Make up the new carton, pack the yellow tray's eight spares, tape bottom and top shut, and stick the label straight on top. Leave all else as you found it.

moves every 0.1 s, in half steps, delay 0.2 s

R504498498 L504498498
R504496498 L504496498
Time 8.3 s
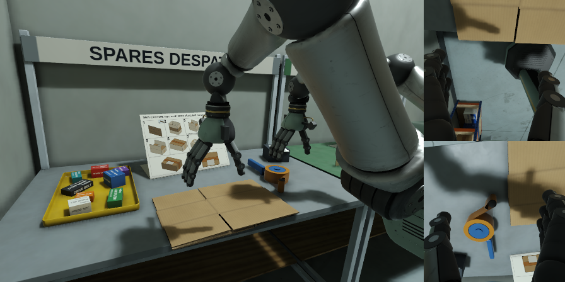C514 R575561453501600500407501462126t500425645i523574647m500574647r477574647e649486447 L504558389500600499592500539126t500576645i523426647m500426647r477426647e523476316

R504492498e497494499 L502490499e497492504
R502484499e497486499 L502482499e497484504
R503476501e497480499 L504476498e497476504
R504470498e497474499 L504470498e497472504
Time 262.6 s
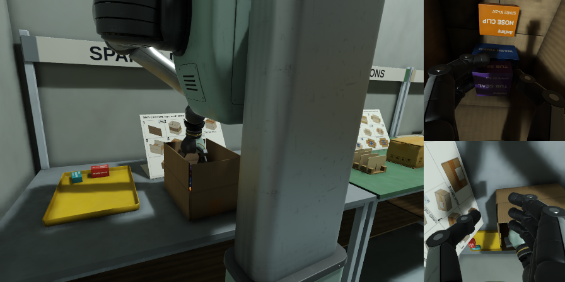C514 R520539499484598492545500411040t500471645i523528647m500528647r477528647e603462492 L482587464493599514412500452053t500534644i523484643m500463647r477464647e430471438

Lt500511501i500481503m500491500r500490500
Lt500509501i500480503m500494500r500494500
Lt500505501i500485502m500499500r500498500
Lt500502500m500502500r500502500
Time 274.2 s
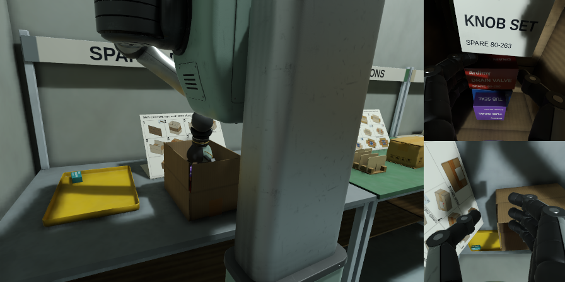C514 R520539499484598492545500411040t500471645i523528647m500528647r477528647e603461492 L489591451493599514412500452078t500545645i523462646m500450646r477451646e436473441

Lm500502500r500502500
Li500501500m500503500r500503500
Lm500503500r500503500
L500474497m500503500
L500428497m500503500r500502500
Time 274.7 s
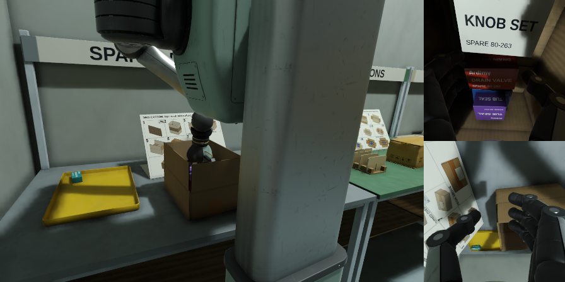C514 R520539499484598492545500411040t500471645i523528647m500528647r477528647e603461492 L489591451493599514412500452085t500551644i523451646m500448646r477449646e436473441

L500396497e488420490
L499388494e491412485
L501386496
L500388497
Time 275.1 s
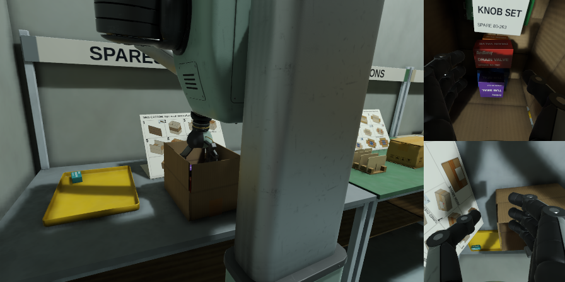C514 R520539499484598492545500411040t500471645i523528647m500528647r477528647e603461492 L489572451493599514412501452083t500551645i523451646m500450646r477451646e434458439

L490398500t500497500i500504500m500504500r500504500
L473416501t500494500i500508500m500507500r500508500
L445442507496498499500t500490500i500511500m500510500r500510500
L415474513494496498500t500490500i500512500m500511500r500511500e424484448
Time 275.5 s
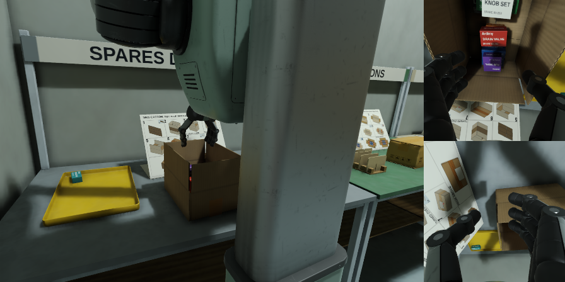C514 R520539499484598492545500411040t500471645i523528647m500528647r477528647e603461492 L487550451493599514412501452078t500549644i523454646m500454646r477454646e428443432

L395494518495494496500t500492500i500512500m500512500r500512500e414498441
L390502518495496496500t500493500i500505500m500505500r500505500
L390502518495496496500i500505500m500505500r500505500
L390500518497496497500t500495500m500503500
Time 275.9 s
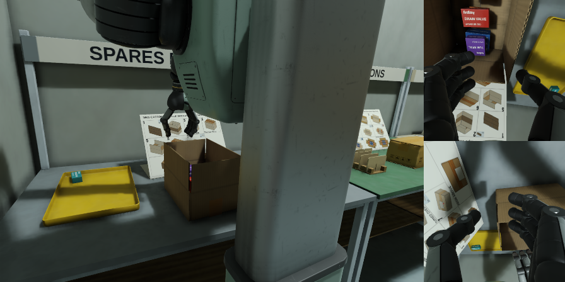C514 R520539499484598492545500411040t500471645i523528647m500528647r477528647e603461492 L466547455495599510414501450057t500540645i523467646m500466646r477466646e410442419

L391498520496496499500t500495500
L391500520496494499500t500499500i500499500m500500501r500500501e460506452
L390500518495494496500t500494500i500503500m500503500r500503500e467504455
L390500518495496496500t500499500i500501500m500501500r500501500
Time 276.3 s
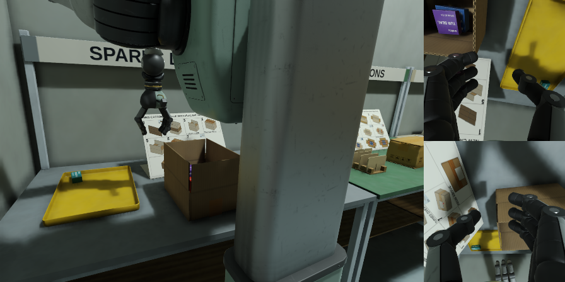C514 R520539499484598492545500411040t500471645i523528647m500528647r477528647e603461492 L442547460497600506416501446050t500535645i523469646m500468647r477468647e398444406

L392500518496496499500t500497500m500502500r500502500
L394504519496496499500t500499500i500499500m500500499r500499500
L397510519496496499500m500500499
L402518516497496500500m500499500e496514502
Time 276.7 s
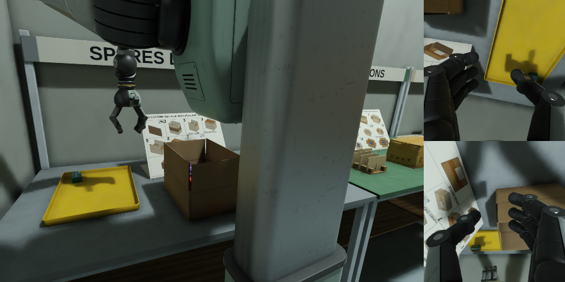C514 R520539499484598492545500411040t500471645i523528647m500528647r477528647e603461492 L418548464499600502417501444046t500533645i523470646m500469647r477470647e392446399

L411530515
L418542516500498500500m500500501e494540511
L420550512e495552516
L423554512502500501500e498556519
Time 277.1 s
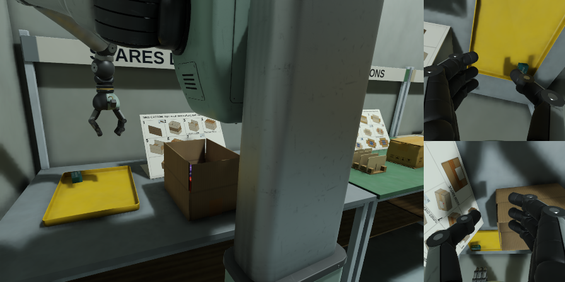C514 R520539499484598492545500411040t500471645i523528647m500528647r477528647e603461492 L398555468500600500418500442047t500533645i523469646m500468647r477469647e391451400

L425556513e502556523
L426556512
L427556513e513554534
L427556513e521562540
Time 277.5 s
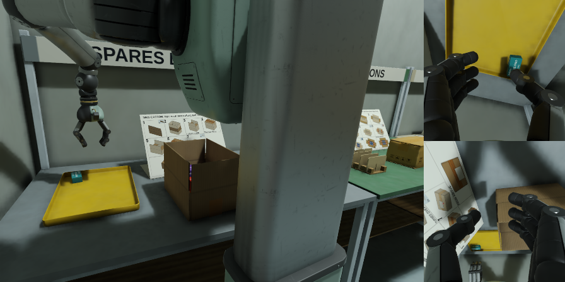C514 R520539499484598492545500411040t500471645i523528647m500528647r477528647e603461492 L380568471501600500418500442046t500533645i523469646m500469647r477469647e391463404

L429556512e530566548
L433552510
L443542510
L471520504
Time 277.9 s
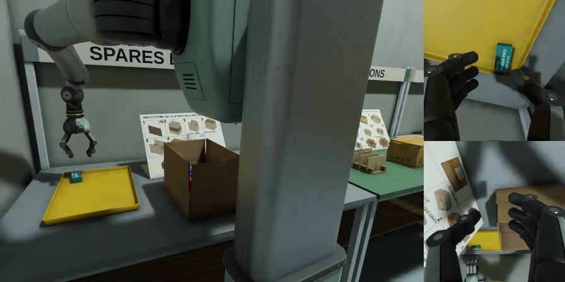C514 R520539499484598492545500411040t500471645i523528647m500528647r477528647e603461492 L365580474501600500418501442046t500533645i523469646m500469647r477469647e397476413

L494502501
L501496496500500503500
hold
L502506494
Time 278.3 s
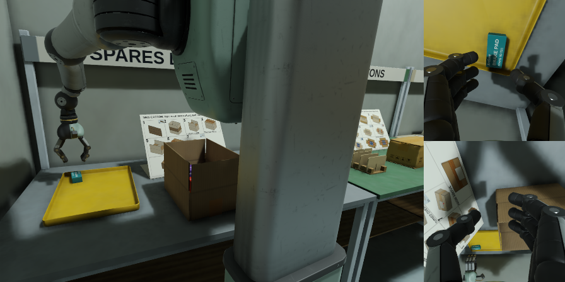C514 R520539499484598492545500411040t500471645i523528647m500528647r477528647e603461492 L361583475500600500418500442046t500533645i523469646m500469647r477469647e401481417

L508538491500504500500
L513562490
L511558493
L505542497502502501500
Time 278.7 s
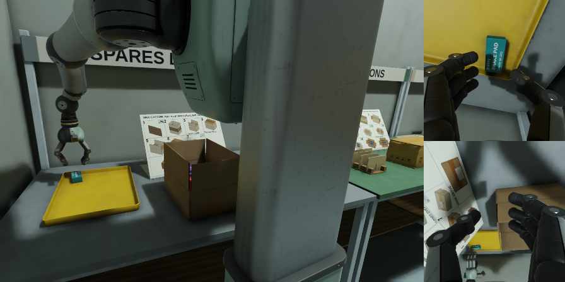C514 R520539499484598492545500411040t500471645i523528647m500528647r477528647e603461492 L362591474500600500417500444046t500533645i523469646m500469647r477469647e402486418

L502538494
L502532494t500498500i500502500m500503500r500503500
L502516494t500494500i500506500m500507500r500506500
L503502497t500491500i500509500m500510500r500509500
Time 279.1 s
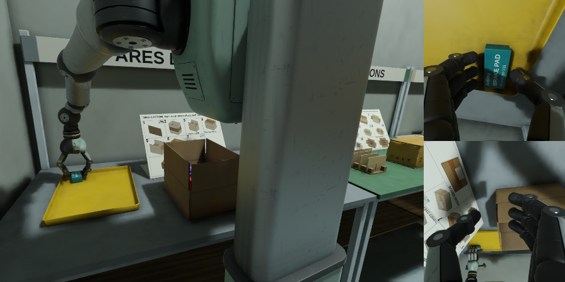C514 R520539499484598492545500411040t500471645i523528647m500528647r477528647e603461492 L362600474500600500417500444045t500532645i523469646m500470647r477469647e407495420

Lt500489500i500511500m500511500r500511500
Lt500488500i500511500m500506500r500512500
Lt500493498i500502499m500504498r500503499
Lt500481493i500507497m500510496r500507497
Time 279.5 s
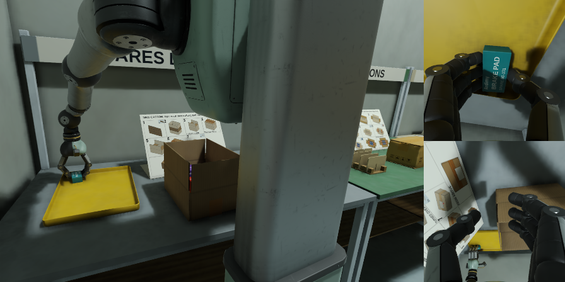C514 R520539499484598492545500411040t500471645i523528647m500528647r477528647e603461492 L362601475500600500417500444032t500527646i523477647m500477648r477477648e408495420

Lt500471486i500512495m500516494r500513494
Lt500471486i500514495m500517494r500515494
L502496494t500470486i500517495m500520494r500518494
hold
